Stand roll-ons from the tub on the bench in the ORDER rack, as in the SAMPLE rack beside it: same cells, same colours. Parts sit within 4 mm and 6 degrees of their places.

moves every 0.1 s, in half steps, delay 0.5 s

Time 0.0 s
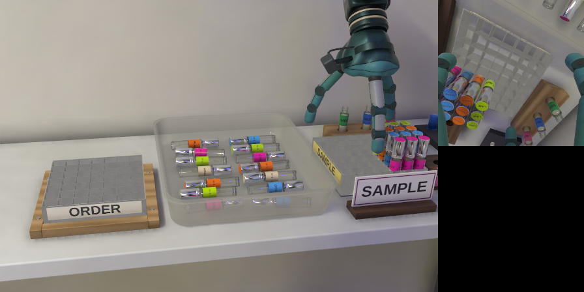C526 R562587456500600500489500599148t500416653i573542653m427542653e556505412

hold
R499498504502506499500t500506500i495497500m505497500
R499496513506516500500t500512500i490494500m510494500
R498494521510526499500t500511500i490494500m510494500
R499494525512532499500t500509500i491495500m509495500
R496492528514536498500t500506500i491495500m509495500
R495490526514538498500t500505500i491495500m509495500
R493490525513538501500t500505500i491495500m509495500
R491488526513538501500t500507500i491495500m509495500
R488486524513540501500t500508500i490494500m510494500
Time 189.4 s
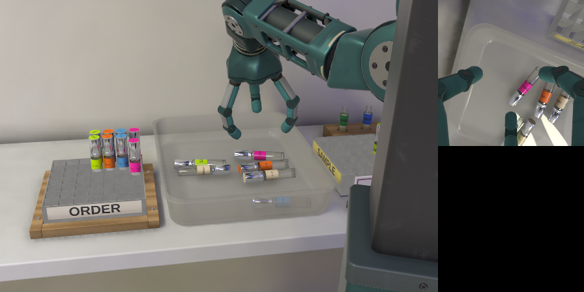C526 R520591466518598512507511401078t500450653i540523653m460523653e553540390

R489508497480482474500t500512500i495497500m506497500
R491508498483482476500t500511500i494497500m506497500
R495508497484484480500t500503499i494496498m506496498
R498508499487488483500t500509496i484491493m515491493
Rt500503500i497498499m503498499
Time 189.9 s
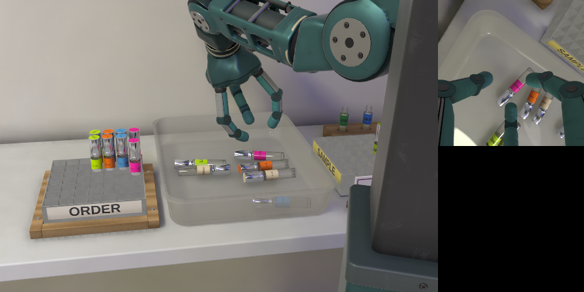C526 R517593464541591500525489404041t500468653i524514653m476514653e543535399

R500502500t500508498i493496497m507496497
R500500500500500500500t500498502i507504503m493504503
hold
hold
hold
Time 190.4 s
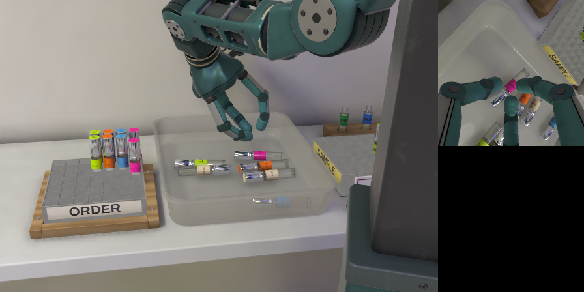C526 R517594463556583495533472410013t500481651i511506649m489506649e536530404

R499508488
R495518476
R491526476
R487528485
R484526494
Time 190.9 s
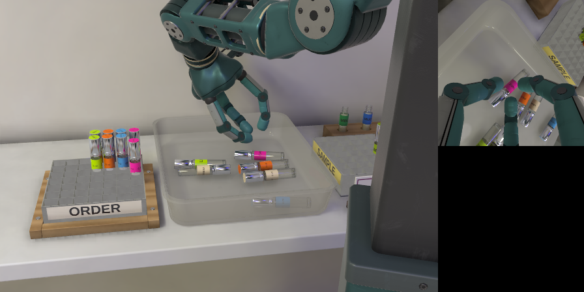C526 R516594463556583495533472410024t500479652i517510652m483510652e536530404

R484524501
R488518501501498502500
R494514500
hold
R499506498
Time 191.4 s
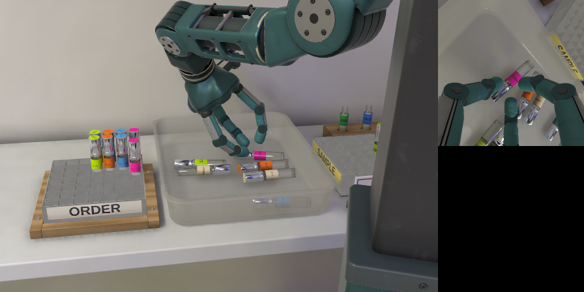C526 R515599459556583495533472410024t500479653i518510652m482510652e535531403

Rt500498501
Rt500501501i498499501m501499501
Rt500503501i496498501m503498501
Rt500503501
Rt500500499i498499499m501500500
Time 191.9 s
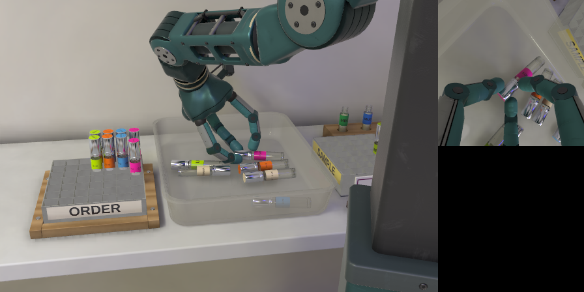C526 R512602460556583496534473410023t500481652i518510652m483510652e533529404

Rt500503498i493496496m505497497
Rt500505497i491495495m507496496
R504504499t500505498i492495496
R502492499
R502480499
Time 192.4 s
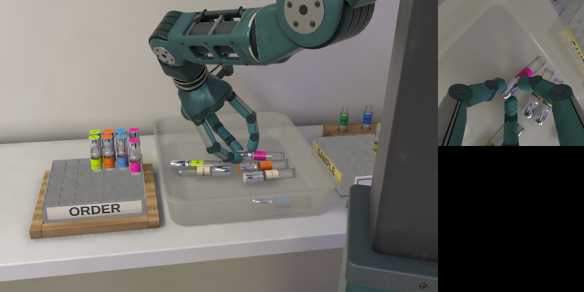C526 R512602460556583496534473410020t500483653i517510654m484509653e533529404

R502466499i496498499
R502460499t500506498m507495496
R502460499t500505498i499499499m506496497
R502464499t500504499i500500499m504497498
R500478500m504497498
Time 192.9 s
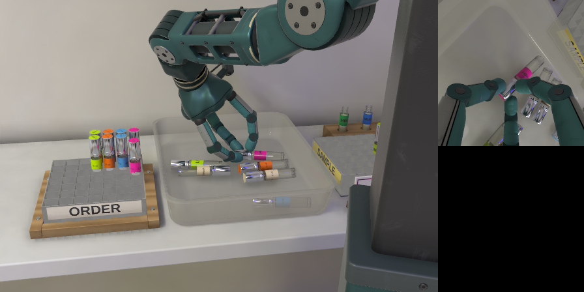C526 R512601459556583496534472410015t500483652i511506650m485509652e533530404

Rm504497498
Rt500504498i500500501m504497498
hold
R500496500
R497490497500502508500
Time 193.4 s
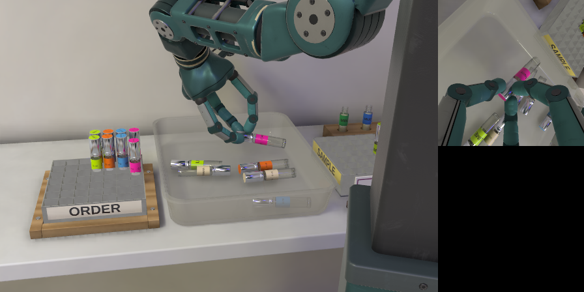C526 R512592459555583496534473410013t500483652i509505649m485509652e535531402

R492482494503502518500
R487476489506502527500
R479472485505502532500
R472468481506504536500
R467466478507504538500
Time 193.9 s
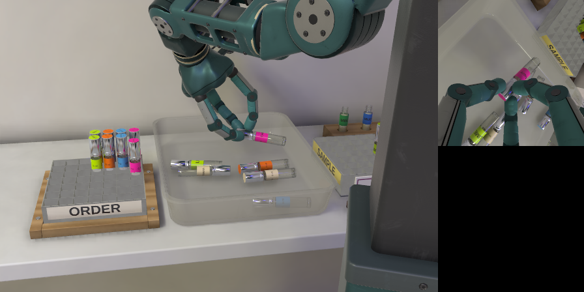C526 R512591459555583495534473410014t500483652i510506650m485509652e535531402

R464466475507502538500
R461464474506502536500
R459464474506504536500
R457466475507504538500
R457468473507502538500
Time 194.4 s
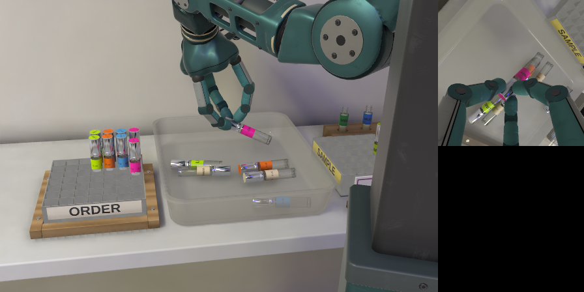C526 R505584456528596499537488408014t500483652i510506650m485509652e544536395

R457470473507502538500
R457472473507504538500
R457474473507504538500
R459476474507502538500
R459478474509502537500
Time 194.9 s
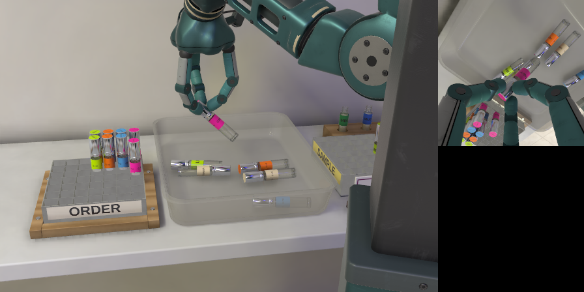C526 R494575449496600505536506407014t500483652i510506650m485509652e550539388

R462480476509504537500
R464482477507504538500
R467486480507502538500
R472490481506502536500
R479494485505502534500
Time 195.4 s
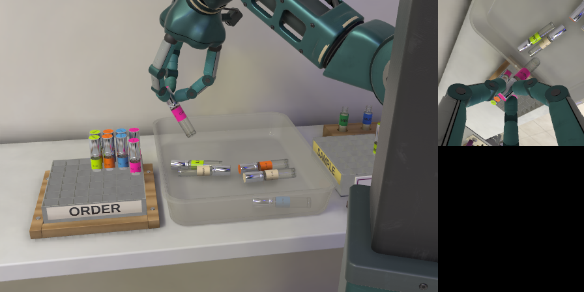C526 R482568442464592512528523407014t500483652i510506650m485509652e557541381

R485496490506502529500
R490500495505502524500
R495502495503502518500
R499502498501500512500
hold
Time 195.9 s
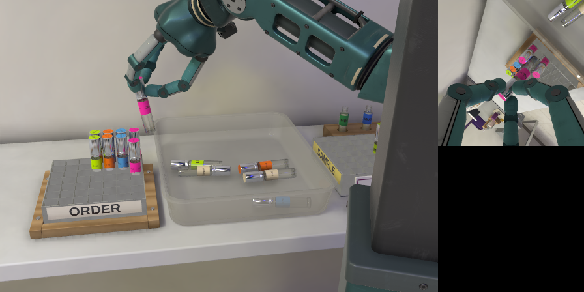C526 R473565438437576518516536408014t500483652i510506650m485509652e566542374

hold
hold
R501504498m503498499
R501510498i501501500
R501520498
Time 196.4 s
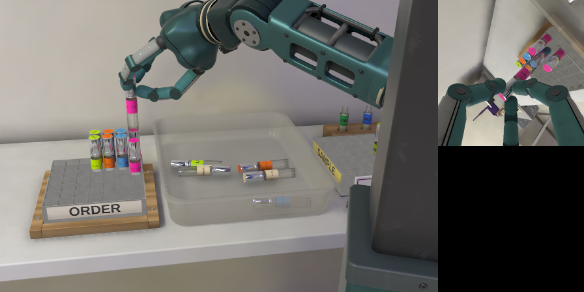C526 R472564437427566520510540409014t500483652i510506650m485509652e570542372

R499528498
R501538498t500503499
R500544500
R500540500
R500532500
R500522500
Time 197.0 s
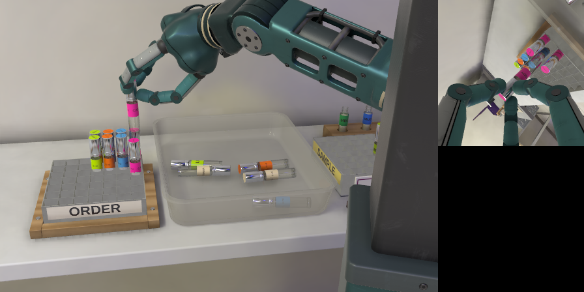C526 R472567436428566520510540409014t500483652i510506650m485509652e570542371

R500514500
hold
hold
hold
R498500501
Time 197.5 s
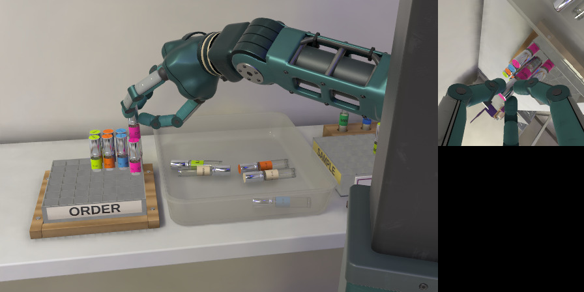C526 R472576436428566520510540409015t500483652i511506650m485509652e570542371

R497500503
R497500503
hold
hold
hold
R498500499
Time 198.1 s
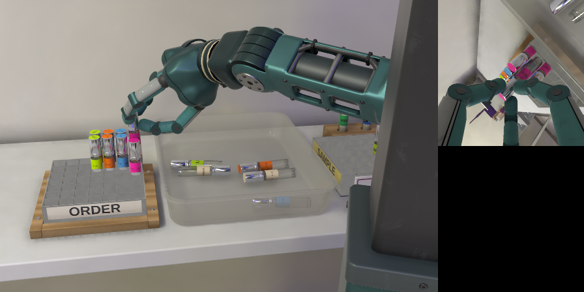C526 R472578436428566520510540409015t500483652i511506650m485509652e570542371

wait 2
R500502500
R500504500
R500504500
R500504500
R502504499
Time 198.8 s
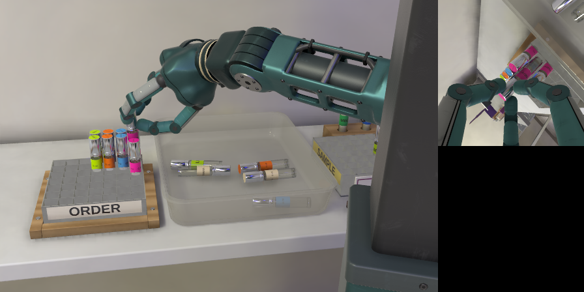C526 R471578436428566521510540409015t500483652i511506650m485509652e570542372

hold
hold
hold
R500510500
R500518500
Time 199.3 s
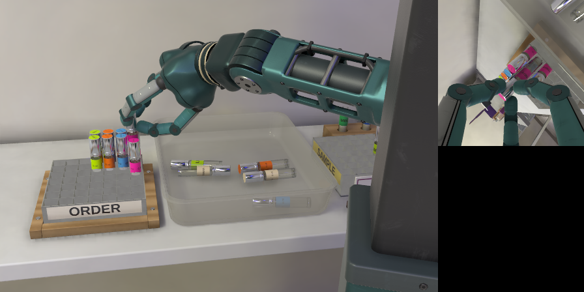C526 R471579436428566520510540409015t500483652i511506650m485509652e570542372

R498524501
R498520501t500502499m503499499
R499514498t500501500m501500500
Rt500499500m499500500
Rt500499500i501501500m499501500
Rt500498500i502501500m498501500
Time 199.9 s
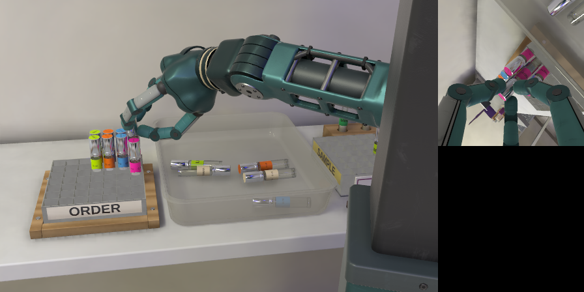C526 R471581436428566520510540409015t500483652i511506650m485509652e569542372

Rt500497500i503502500m498501500
Rt500494500i506504501m495503500
Ri507504502m496502500
Ri506504502
Ri504503501
